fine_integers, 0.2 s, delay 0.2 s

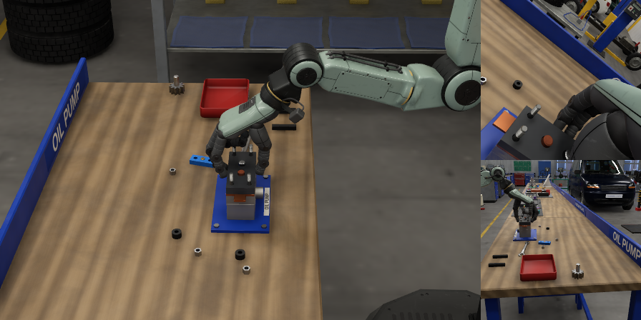R 557 111 913, 0 0 -100, 100 1 0, 55, tips 20 18 149, 31 92 150, 9 92 150, -13 48 79. Base. Camera 471 1494 1859, 5 -83 -56, -100 -5 -2
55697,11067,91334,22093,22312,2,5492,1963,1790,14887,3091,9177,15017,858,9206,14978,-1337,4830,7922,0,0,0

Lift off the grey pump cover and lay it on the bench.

55663,11075,91891,22088,22310,12,3817,2065,3351,14651,3061,8431,14893,837,8457,14761,-1336,4834,7358,7,0,0
